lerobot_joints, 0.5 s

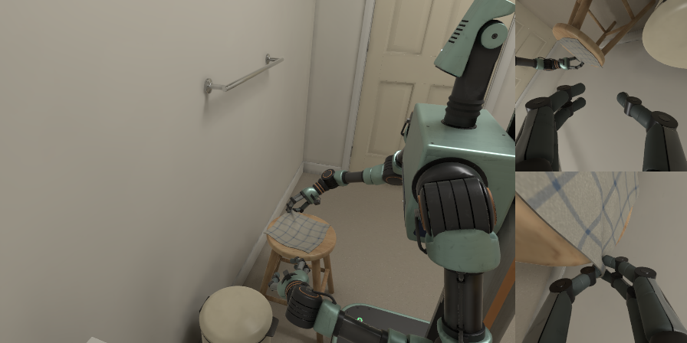R joints 2 37 56 105 -52 -95, 513 -434 456, 65 50 -58, 46 35 82, 0, tips 0 -5 146, 12 10 147, -12 4 148. L joints -21 11 118 -110 66 50, 394 84 602, 38 -82 -42, 70 56 -45, 45, tips 0 32 145, 12 -31 147, -12 -30 147. Torso joints 447. Camera 230 792 1311, 30 -83 -47, -94 -35 1
{"right_j1.pos": 2.0, "right_j2.pos": 37.0, "right_j3.pos": 56.5, "right_j4.pos": 104.7, "right_j5.pos": -51.7, "right_j6.pos": -94.9, "right_grip.pos": 0, "right_thumb_x.pos": 0.0, "right_thumb_y.pos": -5.1, "right_thumb_z.pos": 145.9, "right_index_x.pos": 11.5, "right_index_y.pos": 9.6, "right_index_z.pos": 147.2, "right_middle_x.pos": -11.5, "right_middle_y.pos": 4.5, "right_middle_z.pos": 148.1, "left_j1.pos": -20.7, "left_j2.pos": 11.5, "left_j3.pos": 118.1, "left_j4.pos": -110.3, "left_j5.pos": 66.0, "left_j6.pos": 50.0, "left_grip.pos": 36, "left_thumb_x.pos": 0.0, "left_thumb_y.pos": 31.7, "left_thumb_z.pos": 145.4, "left_index_x.pos": 11.5, "left_index_y.pos": -30.6, "left_index_z.pos": 146.7, "left_middle_x.pos": -11.5, "left_middle_y.pos": -30.1, "left_middle_z.pos": 146.5, "t1.pos": 447.2}

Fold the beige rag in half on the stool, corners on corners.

{"right_j1.pos": 0.3, "right_j2.pos": 38.7, "right_j3.pos": 60.2, "right_j4.pos": 104.8, "right_j5.pos": -51.1, "right_j6.pos": -92.1, "right_grip.pos": 0, "right_thumb_x.pos": 0.0, "right_thumb_y.pos": 4.7, "right_thumb_z.pos": 141.4, "right_index_x.pos": 11.5, "right_index_y.pos": 1.4, "right_index_z.pos": 144.0, "right_middle_x.pos": -11.5, "right_middle_y.pos": -5.4, "right_middle_z.pos": 143.5, "left_j1.pos": -20.7, "left_j2.pos": 11.5, "left_j3.pos": 118.1, "left_j4.pos": -110.3, "left_j5.pos": 65.9, "left_j6.pos": 50.0, "left_grip.pos": 36, "left_thumb_x.pos": 0.0, "left_thumb_y.pos": 31.9, "left_thumb_z.pos": 145.1, "left_index_x.pos": 11.5, "left_index_y.pos": -30.6, "left_index_z.pos": 147.0, "left_middle_x.pos": -11.5, "left_middle_y.pos": -30.2, "left_middle_z.pos": 146.4, "t1.pos": 447.3}
